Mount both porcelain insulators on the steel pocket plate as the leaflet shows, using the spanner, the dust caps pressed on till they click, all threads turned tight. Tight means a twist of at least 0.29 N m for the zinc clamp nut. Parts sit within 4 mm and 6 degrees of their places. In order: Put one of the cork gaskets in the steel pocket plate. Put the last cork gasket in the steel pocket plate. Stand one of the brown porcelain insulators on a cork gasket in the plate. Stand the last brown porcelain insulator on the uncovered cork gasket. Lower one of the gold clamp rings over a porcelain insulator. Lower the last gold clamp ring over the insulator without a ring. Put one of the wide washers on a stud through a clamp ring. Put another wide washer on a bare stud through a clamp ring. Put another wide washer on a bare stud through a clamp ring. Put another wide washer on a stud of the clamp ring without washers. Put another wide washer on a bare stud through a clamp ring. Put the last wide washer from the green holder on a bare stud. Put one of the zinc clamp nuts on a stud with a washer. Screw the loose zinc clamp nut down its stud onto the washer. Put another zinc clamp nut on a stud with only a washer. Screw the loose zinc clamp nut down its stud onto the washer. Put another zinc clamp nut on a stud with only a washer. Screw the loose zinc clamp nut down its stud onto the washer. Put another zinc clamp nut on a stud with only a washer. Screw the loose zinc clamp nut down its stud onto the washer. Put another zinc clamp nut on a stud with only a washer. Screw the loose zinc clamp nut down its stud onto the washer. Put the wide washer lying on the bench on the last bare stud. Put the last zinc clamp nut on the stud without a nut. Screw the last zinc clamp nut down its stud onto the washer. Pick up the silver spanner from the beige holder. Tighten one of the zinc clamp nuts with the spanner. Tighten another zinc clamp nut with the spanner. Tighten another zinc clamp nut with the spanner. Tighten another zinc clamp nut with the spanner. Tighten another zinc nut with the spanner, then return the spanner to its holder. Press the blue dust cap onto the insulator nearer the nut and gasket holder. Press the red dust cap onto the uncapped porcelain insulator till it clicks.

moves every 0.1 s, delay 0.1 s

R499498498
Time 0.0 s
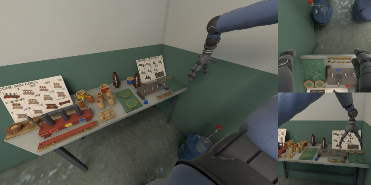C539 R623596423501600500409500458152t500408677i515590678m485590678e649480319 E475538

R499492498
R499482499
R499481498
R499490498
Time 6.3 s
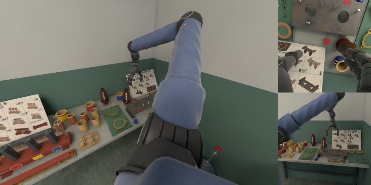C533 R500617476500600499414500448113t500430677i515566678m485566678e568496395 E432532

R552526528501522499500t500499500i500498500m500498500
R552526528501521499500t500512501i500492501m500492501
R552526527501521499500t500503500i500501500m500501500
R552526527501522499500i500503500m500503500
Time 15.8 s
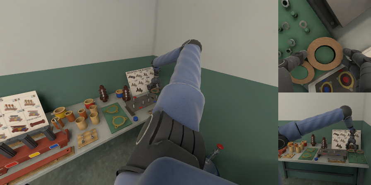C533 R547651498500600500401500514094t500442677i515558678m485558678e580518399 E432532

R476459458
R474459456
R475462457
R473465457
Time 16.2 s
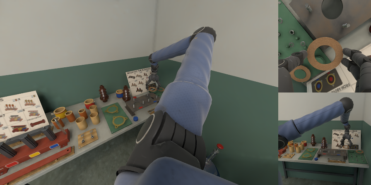C533 R535632478501600501401501514094t500442677i515558678m485558678e587504389 E432532

R469472454498502501500
R466481451498504500500
R464490450499506500500
R462496451499507501500
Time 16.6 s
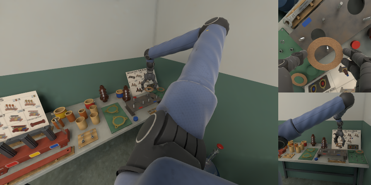C533 R522625459501600501402501520094t500442677i515558678m485558678e592499383 E432532

R461501451498507501500
R459506452498506501500
R458511455498506500500
R460515460499507500500
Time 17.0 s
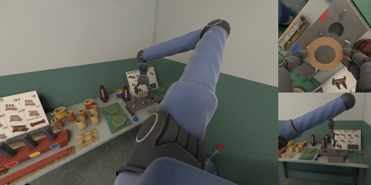C533 R505628439501600500404501529094t500442677i515558678m485558678e592503385 E432532

R469514469499505501500
R480509479499503501500
R491503489
hold
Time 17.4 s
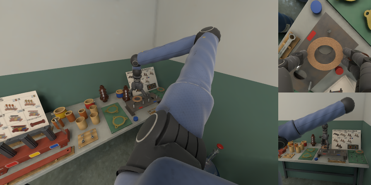C533 R495633429500600500406500535094t500442677i515558678m485558678e590508390 E432532

R500499499
hold
hold
hold
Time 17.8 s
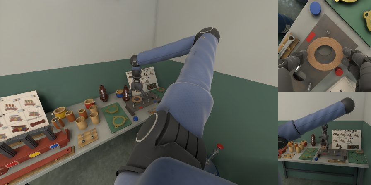C533 R495633430500600500406500535094t500442677i515558678m485558678e590508390 E432532

R501502498
R501507498
R501513499
R500516499
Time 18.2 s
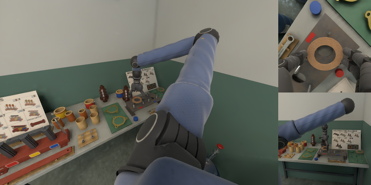C533 R495638429500600499406500535094t500442677i515558678m485558678e589510391 E432532

R500516499
R501514499
R500509498
R500505498
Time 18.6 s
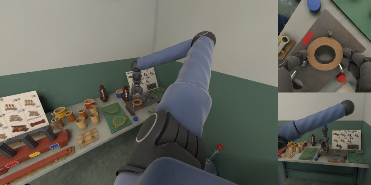C533 R495644429500600499406500535094t500442677i515558678m485558678e588512392 E432532

R501503499
R501501499
hold
hold
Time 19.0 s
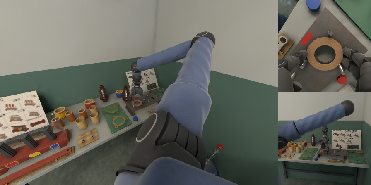C533 R495645429500600500406500535094t500442677i515558678m485558678e588513393 E432532

Rt500502500i500498500m500498500
Rt500501500i500500501m500500501
Rt500498500i500502500m500502500
Rt500497500i500503500m500503500
Rt500496500i500504500m500504500
Rt500493500i500508500m500508500
Rt500494500i500508500m500508500
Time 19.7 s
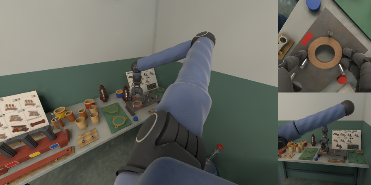C533 R495645429500600500406500535101t500438677i515561678m485561678e588513393 E432532

Ri500507500m500507500
Rt500498500
hold
R500497499i500501499
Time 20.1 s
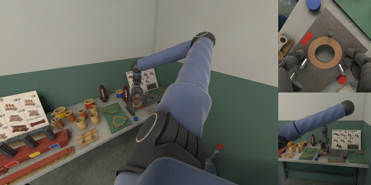C533 R495645429500600500406500535114t500433677i515569678m485569678e588513393 E432532

R500493499
R500486499i500498500m500498500
R501479498
R505475503i500497500m500498500
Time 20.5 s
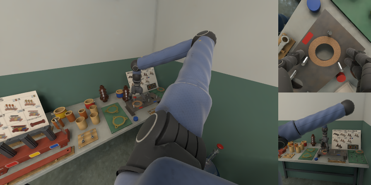C533 R496638429500600500406500535113t500432677i515568678m485568678e589511391 E432532

R512474511500501500500
R523477523i500499500m500499500
R534481534500502500500
R540484540500503500500
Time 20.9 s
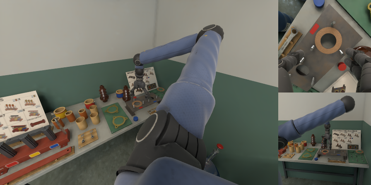C533 R505630440500600500407500536112t500432677i515567678m485567678e592504386 E432532

R542486542
R543489543501502500500
R544493543
R542496542501502499500
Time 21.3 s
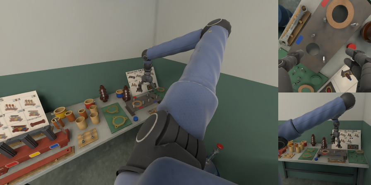C533 R524626459499600499408500539112t500432677i515567678m485567678e593500383 E432532

R542498543501503499500
R542502544502503499500
R541506543502502499500
R539512543501502499500
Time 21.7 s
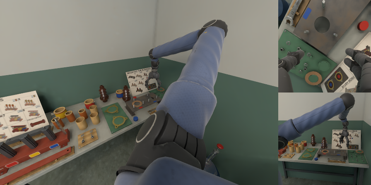C533 R544628482500600499410500543112t500432677i515567678m485567678e590502386 E432532

R536518543501502500500
R535523543502502499500
R535524543502502499500
R533522541501502499500
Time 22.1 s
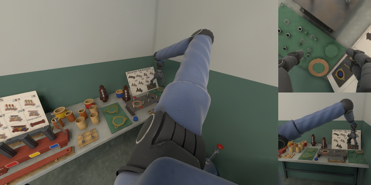C533 R558638499499600499411500546112t500432677i515567678m485567678e582513396 E432532

R529520537502502499500
R526519533502502499500
R521514526e476544523
R514510516501501499500
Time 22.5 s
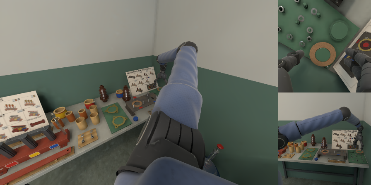C533 R570646514500600499412500548112t500432677i515567678m485567678e572528405 E432532

R506505506
hold
hold
hold
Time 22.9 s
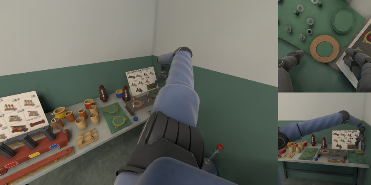C533 R572648517500600499413500548112t500432677i515567678m485567678e571532407 E432532

R499502497
R500507497501500500500
R500512497
R501514496
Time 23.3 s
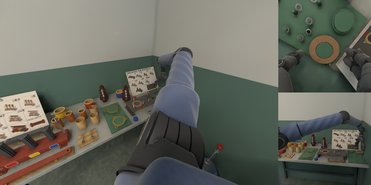C533 R571652517500600500412500548112t500432677i515567678m485567678e571533407 E432532

R500513497
R500511497
R501508496
R500504497
